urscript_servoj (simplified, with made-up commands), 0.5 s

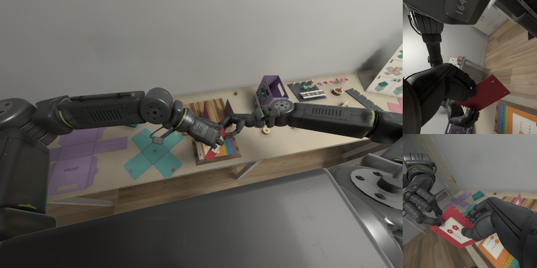R joints 59 81 -89 124 155 -34 -23, 331 -138 1008, -50 77 -39, 84 54 -3, 16, tips 13 25 104, 18 54 105, 3 54 106, -10 54 102, -24 56 92. L joints 80 29 -90 125 103 -40 -55, 292 -90 1039, 11 -42 -90, 70 68 -23, 0, tips 12 -35 104, 21 -43 105, 5 -45 105, -9 -36 47, -18 -35 43. Torso joints 766. Base. Head -12 60. Camera 119 -15 1419, 49 -10 -87, -20 -98 0
right: servoj([1.0236, 1.4064, -1.5515, 2.1652, 2.7124, -0.5889, -0.4018])
right: rq_move(203)
right: set_thumb([0.013, 0.025, 0.104])
right: set_index([0.018, 0.054, 0.105])
right: set_middle([0.003, 0.054, 0.106])
right: set_ring([-0.010, 0.054, 0.102])
right: set_little([-0.024, 0.056, 0.092])
left: servoj([1.4048, 0.5123, -1.5663, 2.1892, 1.8050, -0.7054, -0.9673])
left: rq_move(255)
left: set_thumb([0.012, -0.035, 0.104])
left: set_index([0.021, -0.043, 0.105])
left: set_middle([0.005, -0.045, 0.105])
left: set_ring([-0.009, -0.036, 0.047])
left: set_little([-0.018, -0.035, 0.043])
set_torso([0.766])
set_base([0.000, 0.000, 0.0000])
set_head([-0.2049, 1.0478])

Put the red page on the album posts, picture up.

right: servoj([1.0234, 1.4072, -1.5509, 2.1648, 2.7134, -0.5909, -0.4033])
right: rq_move(255)
right: set_thumb([0.015, 0.042, 0.100])
right: set_index([0.018, 0.045, 0.103])
right: set_middle([0.003, 0.045, 0.102])
right: set_ring([-0.010, 0.055, 0.102])
left: set_thumb([0.014, -0.049, 0.099])
left: set_index([0.018, -0.034, 0.101])
left: set_middle([0.005, -0.039, 0.102])
left: set_little([-0.018, -0.035, 0.042])
set_head([-0.2059, 1.0472])
